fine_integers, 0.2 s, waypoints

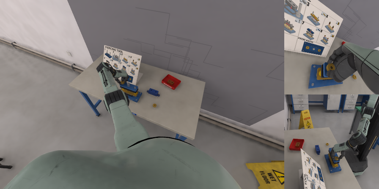R 609 528 959, 1 1 -100, 92 -40 0, 22, tips 16 34 148, 31 74 149, 8 78 150, -13 52 67. Base. Camera 94 38 1713, 51 29 -81, 49 -87 0
60884,52828,95865,-26289,-17183,-124,2231,1558,3446,14782,3142,7367,14911,756,7805,14993,-1336,5157,6749,0,0,0

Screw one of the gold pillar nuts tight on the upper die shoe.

60829,52500,95927,-26387,-17030,-36,775,2170,4853,14383,2946,6783,14715,758,7006,14694,-1332,5118,6770,9,0,-1
